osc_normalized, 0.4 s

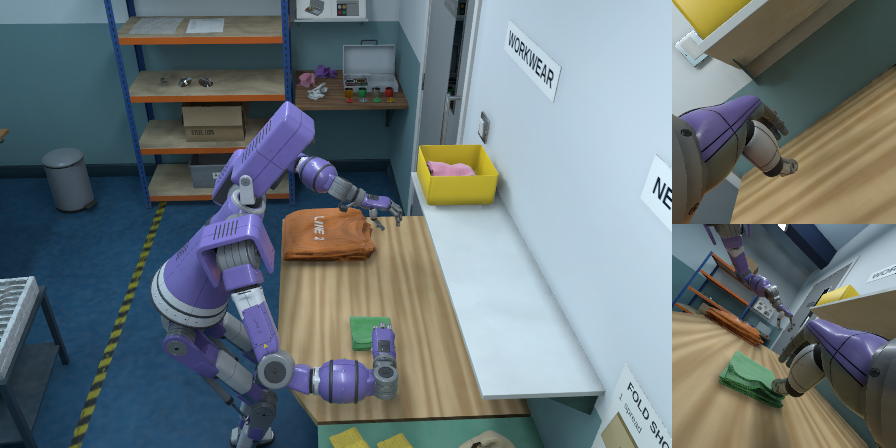R 459 -203 862, 7 71 -70, 7 69 72, 28, tips 15 25 125, 21 69 125, 4 68 125, -13 69 122. L 546 260 967, 43 -7 -90, -89 13 -44, 43, tips 15 -18 124, 21 -76 126, 4 -75 125, -13 -76 122. Base. Camera 262 -1467 2141, 4 83 -56, 100 -5 1

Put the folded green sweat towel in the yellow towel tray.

[0.009, -0.186, 0.241, -0.142, 0.043, -0.378, 0.41, 0.000, 0.000, 0.000, 0.000, 0.000, 0.000, 0.000, 0.000, 0.000, 0.000, 0.000, 0.000, 0.000, 0.000, 0.000, 0.000, 0.000, 0.000, 0.11, 0.000, 0.000, 0.000, 0.000, 0.000, 0.000, 0.000, 0.000, 0.000, 0.000, 0.000, 0.000, 0.000, 0.000, 0.000]
